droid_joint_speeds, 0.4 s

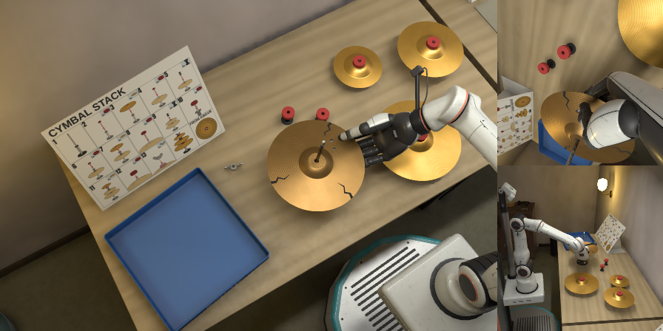R joints 15 -9 123 32 78 45, 546 117 184, 34 94 -8, 12 -13 -98, 0, tips 33 96 146, 30 110 180, 5 105 179, -18 102 173, -39 102 155. Torso joints 341. Camera 253 585 1335, 29 -20 -94, -55 -83 0

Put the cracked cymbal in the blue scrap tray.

[0.00, -0.10, -0.28, -0.22, 0.29, 0.22, 1.00, 0.000, 0.000, 0.000, 0.000, 0.000, 0.000, 0.000, 0.000, 0.000, 0.000, 0.000, 0.000, 0.000, 0.000, 0.000, 0.000]
